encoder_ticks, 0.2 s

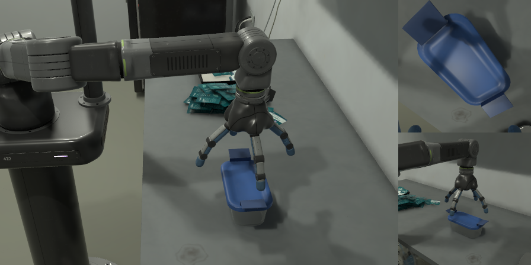R joints -24 72 84 71 109 -91 -93, 295 527 126, 0 0 -100, 99 12 0, 150, tips 0 -102 137, 101 0 137, 0 101 137, -101 0 137. Camera 1118 356 727, -84 7 -54, 8 100 0
1770,2867,3006,2854,3286,1014,995,150,0,-102,137,101,0,137,0,101,137,-101,0,137

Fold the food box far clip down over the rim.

1769,2874,2992,2849,3285,1031,1063,150,0,-102,137,101,0,137,0,101,137,-101,0,137
